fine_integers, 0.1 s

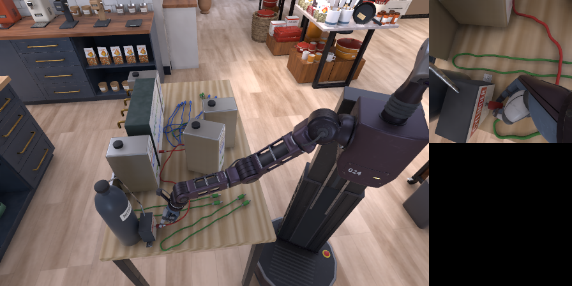R 404 -634 911, 81 -21 -55, -59 -25 -77, 3, tips 9 28 104, 13 49 105, 6 38 53, -9 36 47, -18 36 43. Base. Camera 711 -254 1830, -64 -28 -71, -40 92 0
40375,-63393,91064,-18577,15965,-11838,343,917,2775,10385,1334,4918,10509,579,3838,5261,-868,3613,4701,-1837,3556,4299,0,0,0

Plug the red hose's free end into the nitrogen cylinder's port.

40519,-63516,91190,-18576,15933,-11909,0,1596,5591,9098,1878,2122,9011,577,3838,5249,-895,3553,4658,-1808,3556,4301,1,-14,-2
